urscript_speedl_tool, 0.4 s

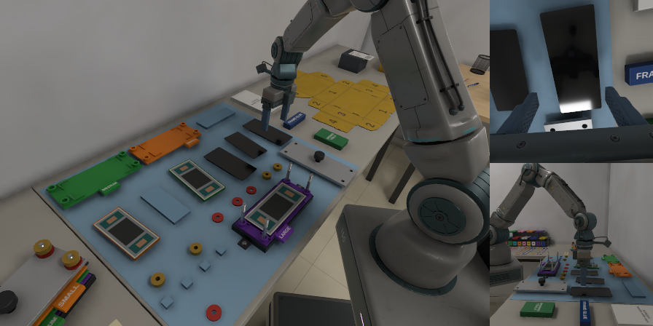R 136 478 799, 0 100 -1, 68 1 73, 87. Base. Camera 543, 5 63 77, 100 -9 0

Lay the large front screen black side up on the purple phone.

speedl(in_tool([0.013, 0.017, 0.038, -0.01, -0.01, -0.10]), a=5)
rq_move(54)
set_base([0.000, 0.000, 0.000])
